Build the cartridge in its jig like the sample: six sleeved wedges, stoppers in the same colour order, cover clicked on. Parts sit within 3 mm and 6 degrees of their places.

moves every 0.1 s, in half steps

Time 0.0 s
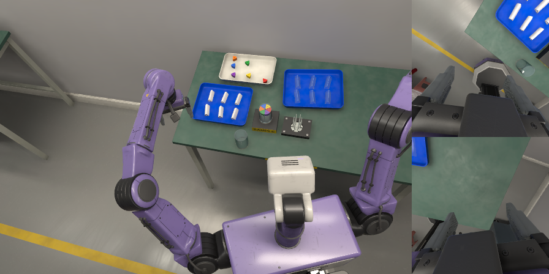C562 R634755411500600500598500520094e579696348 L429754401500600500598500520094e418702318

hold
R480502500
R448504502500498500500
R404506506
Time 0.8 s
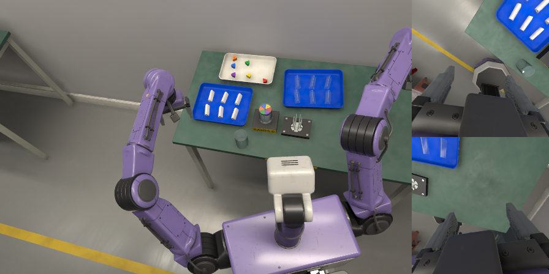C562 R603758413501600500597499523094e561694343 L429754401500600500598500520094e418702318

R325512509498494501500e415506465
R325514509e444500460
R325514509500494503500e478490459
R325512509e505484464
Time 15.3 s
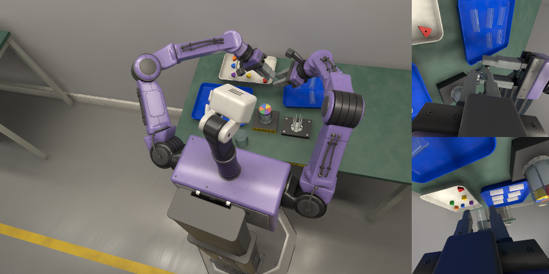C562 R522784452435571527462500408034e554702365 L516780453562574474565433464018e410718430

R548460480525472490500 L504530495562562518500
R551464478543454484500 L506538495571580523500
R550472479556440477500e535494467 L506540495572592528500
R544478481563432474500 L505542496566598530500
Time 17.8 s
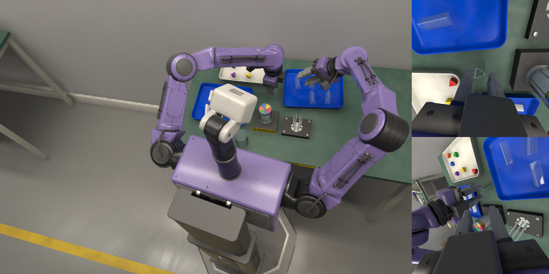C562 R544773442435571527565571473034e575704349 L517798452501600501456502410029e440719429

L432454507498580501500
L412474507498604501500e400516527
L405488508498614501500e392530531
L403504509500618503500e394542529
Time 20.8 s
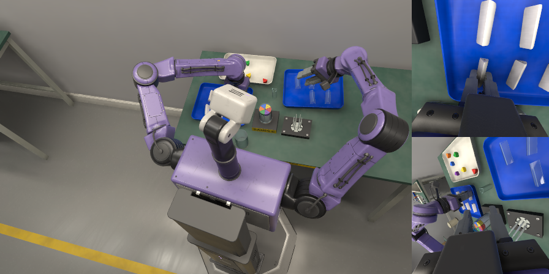C562 R544773442435571527565571473034e575704349 L481813456500600500407500536015e402739438

L504448499499494498500
L522426498494474489500e495474491
L542424495486448478500e495478491
L559436495477426470500e496488495
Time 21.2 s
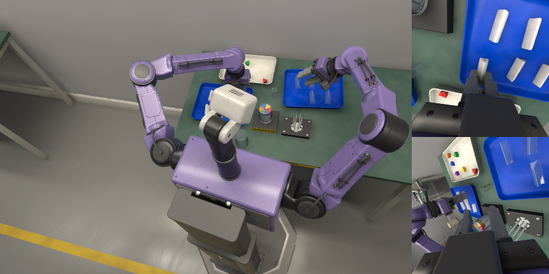C562 R544773442435571527565571473034e575704349 L486802455508600496402509519015e401735437

L572450495470412465500e498494497
L576460494462406464500e500500500
L579462494455406464500e498504501
L579462494447408468500e502508503
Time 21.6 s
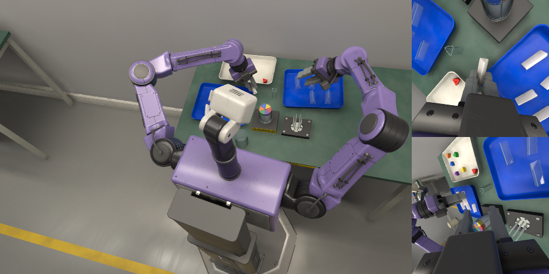C562 R544773442435571527565571473034e575704349 L499794454533593485411526462015e401734437

R496498501 L579462494441410470500
R479496509 L578462496436414473500
R453494518 L575462495433420476500
R425496530 L563466497438434479500
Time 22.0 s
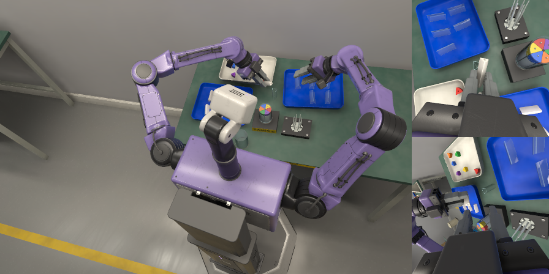C562 R539772444435571527565571473034e574704350 L512788453556579475445513417015e402735437

R405500538497500500500 L550474499449448484500
R407516537 L530484500467468490500
R422532530
R444540523
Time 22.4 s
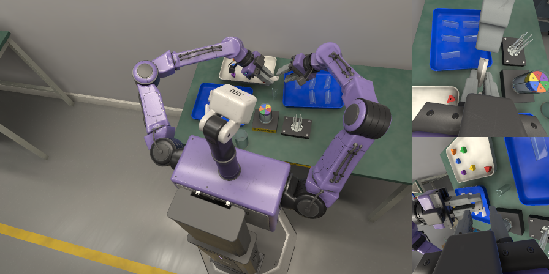C562 R524775450435571526566570472034e568703358 L517785453565571473462499408015e403736438

R459538516
R477526510
R488512504
hold
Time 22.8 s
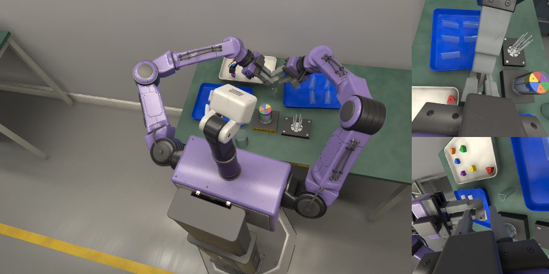C562 R520779452435571526565570472034e566705362 L517785453565571473462499408015e403736438

hold
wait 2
R500500500500500500478
hold
hold
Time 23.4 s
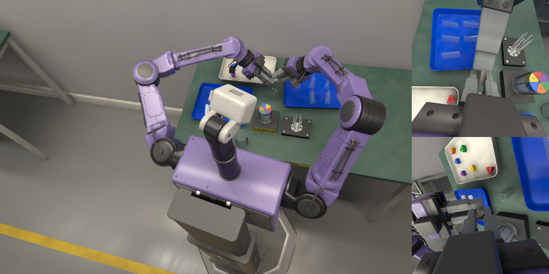C562 R520779452435571527565570472016e566705362 L517785453565571473462500408015e403736438

hold
hold
hold
R500498500500500500490 L502500499500500500518
hold
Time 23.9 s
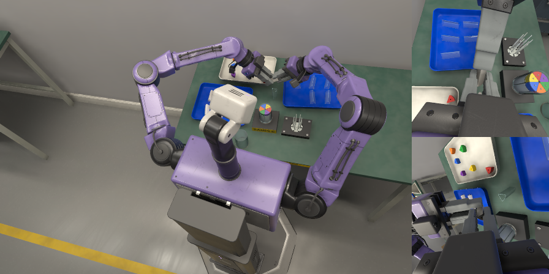C562 R521779452435571526566570473014e566705362 L517785453565571473462499408016e403736438

R500498500500500500493
R500500500
R497502500505492491500 L492492503
R496506501513478475500 L479478509
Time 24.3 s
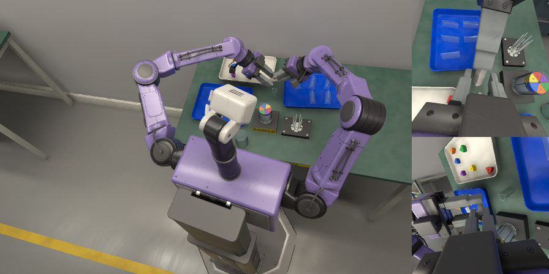C562 R521779452435572526567570474011e566705362 L517785453565571473462499408033e403736438

R493510501522454453504 L458468525503500508500
R490512503527430434500 L436468542509500521500e483478488
R488514501526412422500 L421478561515500536500
R490514503520400418500 L415490573520502548500
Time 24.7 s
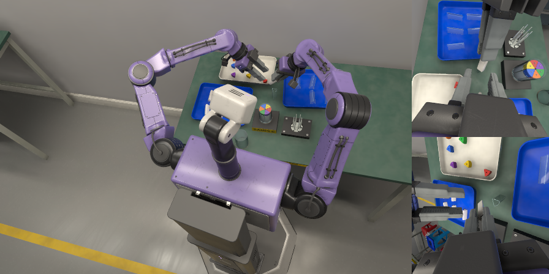C562 R519781452454587518589545510011e555702365 L508780459558577476462500408033e400733436

R491514502513394422500 L413498580523500556500
R492512503502392428500 L414502582524500560500
R492512503493394432500 L414502585525500562500
R492510503483396439500 L414500585527500560500
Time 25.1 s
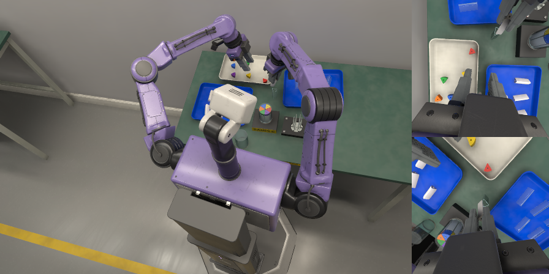C562 R518783452490599503575506566011e540704372 L493780473530594487462499408033e407725434

R494518502481414449500 L419498575524500554500
R496530501483438465500e472542539 L434498561520500545500e540484497
R497534500490464480500e496532528 L456498542513500533500
L477498523
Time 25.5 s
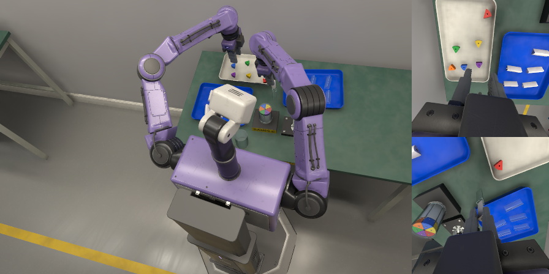C562 R517788453515599494542499591011e534711379 L481780484503600498462500408033e414721433

hold
hold
R499500498500500500500 L499500498
hold
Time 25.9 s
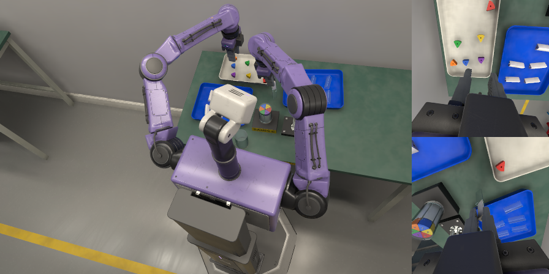C562 R517789453516598494540499592011e534712380 L480780485500600500462500408033e415721433

R500500500499500498500 L497500502
R500502500496500495500 L480496513
R499502498494500489500e489514511 L460490526
R499504498493500485500 L443486534
